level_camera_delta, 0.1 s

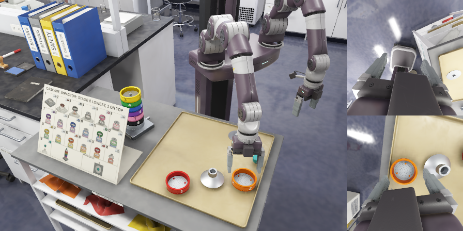R 223 798 687, -2 97 -23, -100 0 6, 94. L 539 770 989, 0 100 0, -87 0 -49, 94. Base. Camera 877, -2 62 78, 100 4 0

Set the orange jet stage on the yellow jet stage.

R509515494499498500501 L500500500500500500500 B500500500
